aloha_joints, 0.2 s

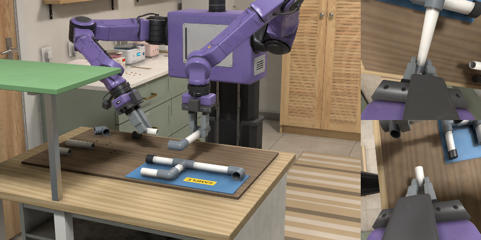R joints 96 43 69 102 -47 -55 -36, 486 -48 84, -5 57 -82, 100 8 0, 20. L joints 130 23 36 111 -44 -58 78, 453 132 83, 0 0 -100, 8 -100 0, 27. Torso joints 774. Base. Camera 1968 907 595, -84 -47 -27, -48 88 -1
[2.275, 0.400, 0.630, 1.942, -0.763, -1.009, 1.364, 0.29, 1.681, 0.742, 1.203, 1.775, -0.813, -0.957, -0.633, 0.21, 0.774, 0.000, 0.000, 0.000]

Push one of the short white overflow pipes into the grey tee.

[2.277, 0.401, 0.630, 1.944, -0.764, -1.008, 1.365, 0.00, 1.739, 0.685, 1.156, 1.898, -0.915, -0.846, -0.484, 0.01, 0.774, 0.000, 0.000, 0.000]
